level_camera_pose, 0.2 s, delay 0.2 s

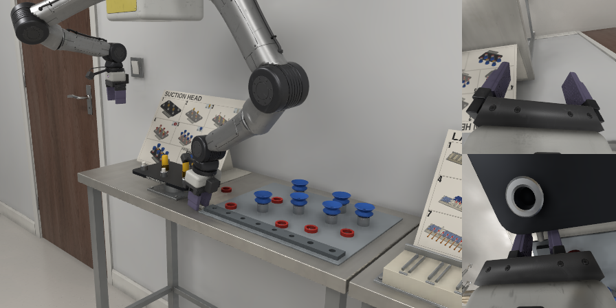R -88 475 1223, -18 97 16, 68 0 73, 28. L -437 257 1745, 0 100 0, -50 0 86, 94. Base. Camera 489, 0 26 97, 100 -1 0
R478619556482597516568500573028 L391564686500600500450500586094 B500500500

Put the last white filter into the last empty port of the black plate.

R478619556483597516568500573000
